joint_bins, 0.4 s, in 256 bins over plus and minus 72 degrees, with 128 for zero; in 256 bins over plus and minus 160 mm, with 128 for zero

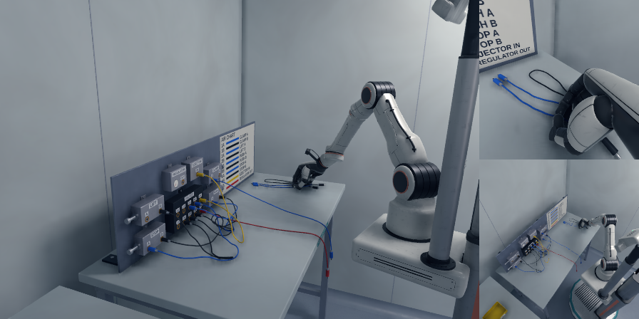R joints 36 39 102 -72 -22 108, 697 -304 848, 35 36 -87, 73 -69 0, 0, tips 26 56 154, 27 73 157, 9 62 91, -14 58 81, -31 59 73. Torso joints 517. Base. Camera -225 1230 1471, 62 -74 -26, -77 -64 1

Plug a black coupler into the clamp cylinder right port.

128 124 129 119 129 137 0 128 128 128 128 128 128 128 129 127 128 130 127 128 128 128 128 128 128 128
